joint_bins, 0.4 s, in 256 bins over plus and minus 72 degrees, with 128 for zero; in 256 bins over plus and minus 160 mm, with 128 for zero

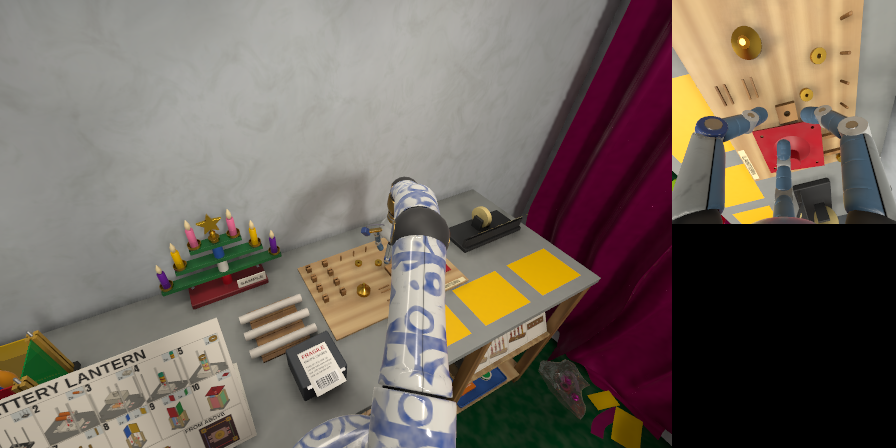R joints 37 66 4 51 -1 58 8, 596 -362 119, 10 0 -99, 72 -69 7, 44, tips 0 -30 147, 26 15 146, -26 15 147. Torso joints 580. Base. Camera 16 113 857, 68 -34 -65, -45 -89 0

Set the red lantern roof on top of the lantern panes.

128 128 128 128 128 128 128 79 128 128 128 128 128 128 128 128 128 128 126 63 128
